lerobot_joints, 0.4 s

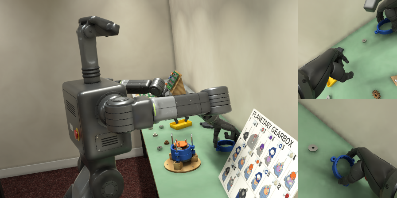R joints 90 11 -109 81 -128 73 -80, 569 -24 35, 0 0 -100, 95 -31 0, 82, tips 15 -3 124, 24 94 125, 6 94 125, -10 40 61, -21 40 55. L joints 77 60 -81 113 54 -63 49, 498 238 102, 0 0 -100, -98 18 0, 20, tips 15 -22 124, 15 -71 125, 6 -44 74, -10 -40 66, -21 -39 60. Torso joints 292. Base. Camera -279 -1111 628, 40 88 -24, 89 -44 -12
{"right_j1.pos": 89.9, "right_j2.pos": 11.3, "right_j3.pos": -109.0, "right_j4.pos": 80.9, "right_j5.pos": -128.3, "right_j6.pos": 73.0, "right_j7.pos": -79.6, "right_grip.pos": 85, "right_thumb_x.pos": 14.6, "right_thumb_y.pos": -3.3, "right_thumb_z.pos": 124.5, "right_index_x.pos": 23.8, "right_index_y.pos": 93.8, "right_index_z.pos": 125.4, "right_middle_x.pos": 6.0, "right_middle_y.pos": 93.6, "right_middle_z.pos": 125.4, "right_ring_x.pos": -9.7, "right_ring_y.pos": 40.3, "right_ring_z.pos": 60.5, "right_little_x.pos": -21.0, "right_little_y.pos": 39.5, "right_little_z.pos": 54.9, "left_j1.pos": 77.1, "left_j2.pos": 60.2, "left_j3.pos": -81.1, "left_j4.pos": 113.2, "left_j5.pos": 54.2, "left_j6.pos": -62.6, "left_j7.pos": 49.4, "left_grip.pos": 21, "left_thumb_x.pos": 15.4, "left_thumb_y.pos": -22.2, "left_thumb_z.pos": 124.4, "left_index_x.pos": 15.1, "left_index_y.pos": -71.2, "left_index_z.pos": 125.4, "left_middle_x.pos": 6.0, "left_middle_y.pos": -43.7, "left_middle_z.pos": 74.4, "left_ring_x.pos": -10.1, "left_ring_y.pos": -40.3, "left_ring_z.pos": 65.8, "left_little_x.pos": -21.1, "left_little_y.pos": -39.3, "left_little_z.pos": 59.8, "t1.pos": 292.4, "forward.pos": 0.0, "left.pos": 0.0, "turn_left.pos": 0.0}

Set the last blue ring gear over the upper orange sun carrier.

{"right_j1.pos": 91.4, "right_j2.pos": 12.0, "right_j3.pos": -108.3, "right_j4.pos": 82.1, "right_j5.pos": -127.2, "right_j6.pos": 73.4, "right_j7.pos": -81.0, "right_grip.pos": 70, "right_thumb_x.pos": 15.2, "right_thumb_y.pos": 14.8, "right_thumb_z.pos": 125.7, "right_index_x.pos": 22.7, "right_index_y.pos": 84.2, "right_index_z.pos": 126.1, "right_middle_x.pos": 6.0, "right_middle_y.pos": 85.1, "right_middle_z.pos": 125.1, "right_ring_x.pos": -9.7, "right_ring_y.pos": 41.3, "right_ring_z.pos": 57.1, "right_little_x.pos": -21.1, "right_little_y.pos": 40.6, "right_little_z.pos": 52.6, "left_j1.pos": 76.8, "left_j2.pos": 62.9, "left_j3.pos": -80.9, "left_j4.pos": 113.4, "left_j5.pos": 56.2, "left_j6.pos": -60.3, "left_j7.pos": 45.6, "left_grip.pos": 21, "left_thumb_x.pos": 15.4, "left_thumb_y.pos": -22.0, "left_thumb_z.pos": 124.4, "left_index_x.pos": 14.9, "left_index_y.pos": -70.6, "left_index_z.pos": 125.4, "left_middle_x.pos": 5.9, "left_middle_y.pos": -43.9, "left_middle_z.pos": 74.7, "left_ring_x.pos": -10.2, "left_ring_y.pos": -41.0, "left_ring_z.pos": 65.0, "left_little_x.pos": -20.8, "left_little_y.pos": -39.3, "left_little_z.pos": 59.9, "t1.pos": 292.4, "forward.pos": 0.0, "left.pos": 0.1, "turn_left.pos": 0.0}
